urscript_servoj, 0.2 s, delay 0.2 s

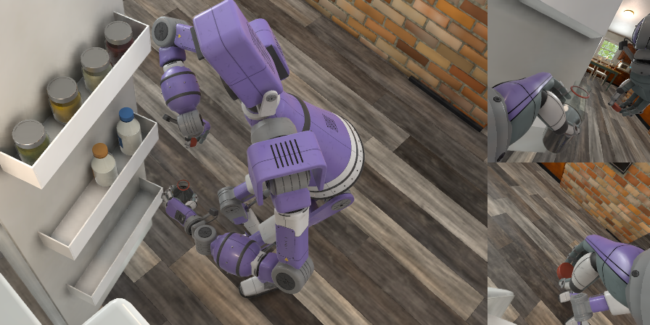R joints 95 53 -120 135 -125 92 47, 230 -237 687, 20 7 -98, -65 -74 -19, 31, tips 16 24 124, 21 72 125, 4 69 124, -12 66 122. L joints 24 33 -42 104 98 -27 -24, 298 -45 684, -29 -81 -50, -89 42 -17, 59, tips 13 -8 124, 20 -81 125, 3 -82 126, -13 -78 122. Torso joints 359. Camera 446 833 2307, -19 -50 -85, -97 24 8
servoj([1.6549, 0.9302, -2.0924, 2.3570, -2.1769, 1.5987, 0.8222]) # right
rq_move(173) # right
set_thumb([0.016, 0.024, 0.124]) # right
set_index([0.021, 0.072, 0.125]) # right
set_middle([0.004, 0.069, 0.124]) # right
set_ring([-0.012, 0.066, 0.122]) # right
servoj([0.4158, 0.5754, -0.7293, 1.8137, 1.7070, -0.4660, -0.4163]) # left
rq_move(99) # left
set_thumb([0.013, -0.008, 0.124]) # left
set_index([0.020, -0.081, 0.125]) # left
set_middle([0.003, -0.082, 0.126]) # left
set_ring([-0.013, -0.078, 0.122]) # left
set_torso([0.359])

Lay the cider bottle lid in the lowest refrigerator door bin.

servoj([1.6019, 1.0341, -1.9736, 2.3056, -2.1282, 1.3367, 1.0164]) # right
rq_move(212) # right
set_thumb([0.019, 0.052, 0.115]) # right
set_index([0.020, 0.051, 0.119]) # right
set_middle([0.004, 0.062, 0.122]) # right
servoj([0.4238, 0.8506, -0.6302, 2.0836, 1.6611, -0.3612, -0.0765]) # left
rq_move(140) # left
set_thumb([0.017, -0.040, 0.119]) # left
set_index([0.020, -0.065, 0.123]) # left
set_middle([0.004, -0.073, 0.124]) # left
set_ring([-0.013, -0.073, 0.121]) # left
